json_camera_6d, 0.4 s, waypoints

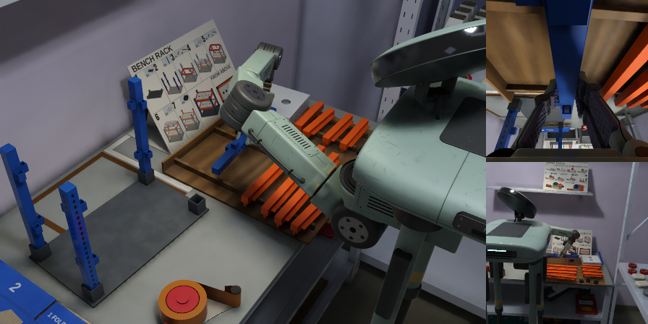R 8 -75 1588, -27 94 19, 86 33 -39, 24. Base. Camera 1043, 2 -78 -63
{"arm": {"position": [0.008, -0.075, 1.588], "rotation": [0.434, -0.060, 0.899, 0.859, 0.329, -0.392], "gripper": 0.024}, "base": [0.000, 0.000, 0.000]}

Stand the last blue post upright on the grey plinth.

{"arm": {"position": [-0.048, -0.087, 1.489], "rotation": [0.563, -0.463, 0.684, 0.825, 0.270, -0.496], "gripper": 0.014}, "base": [0.000, 0.000, 0.000]}
